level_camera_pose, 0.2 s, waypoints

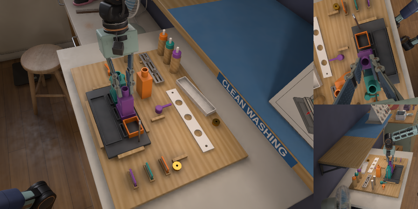R -58 522 475, 11 97 -23, -91 0 -41, 23. Base. Camera 671, 6 78 62, 100 -8 0
R486631369511597477409500459023 B500500500

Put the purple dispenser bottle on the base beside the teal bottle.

R485633369509597476409499459015
